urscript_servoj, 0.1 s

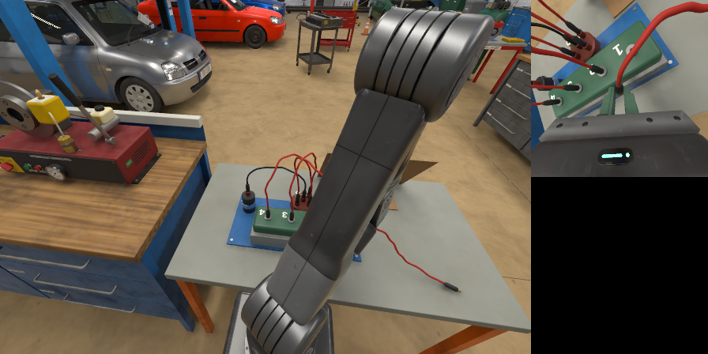R joints 38 32 123 92 23 -96, 373 -129 164, 56 6 -83, -38 -87 -32, 14. Torso joints 541. Base. Camera -87 11 802, 74 11 -67, 14 -99 0
servoj([0.6548, 0.5614, 2.1399, 1.6102, 0.3991, -1.6812])
rq_move(222)
set_torso([0.541])
set_base([0.000, 0.000, 0.0000])

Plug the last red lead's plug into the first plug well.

servoj([0.7025, 0.5488, 2.1000, 1.7404, 0.4290, -2.0440])
rq_move(255)
set_base([0.000, 0.000, 0.0006])
